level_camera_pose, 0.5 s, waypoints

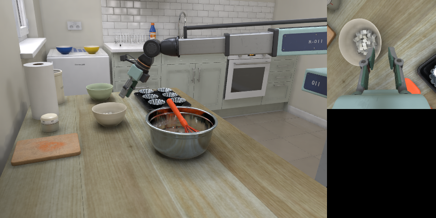R -156 312 1021, -52 86 3, 36 19 91, 30. Camera 428, 1 35 94, 100 -2 0
R461578505448586503536519591030

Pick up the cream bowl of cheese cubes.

R453592505448586503536519591030
